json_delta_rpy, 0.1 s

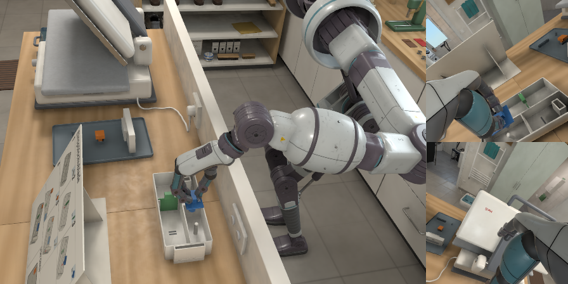R 600 29 476, 0 0 -100, 100 0 0, 119, tips 21 -14 152, 30 130 154, 6 130 155. L 553 683 140, 1 0 -100, -99 -13 -1, 6, tips 22 -44 152, 29 -70 154, 6 -70 154. Base. Camera 638 1474 956, -12 -77 -63, -99 8 9

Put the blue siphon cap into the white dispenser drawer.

{"left": {"position": {"x": -4.3, "y": 4.2, "z": -6.3}, "rotation": {"roll": 0.1, "pitch": -0.2, "yaw": 1.1}, "grip": 0.00}}
